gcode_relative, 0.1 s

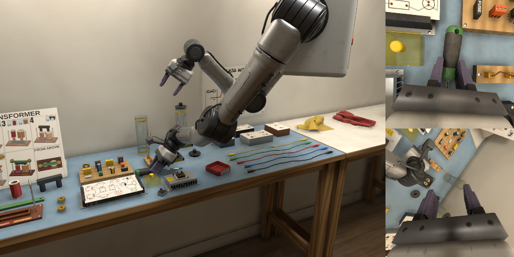R 523 41 1175, 55 18 -82, 79 22 58, 53. L 573 113 844, 47 44 -76, 68 -74 0, 27. Base. Camera -58 1043 1398, 41 -85 -32, -90 -43 -2

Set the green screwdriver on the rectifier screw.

T2 G91 G1 X-0.5 Y-0.2 Z0.1 A0.0 B0.0 C0.0 S0.0
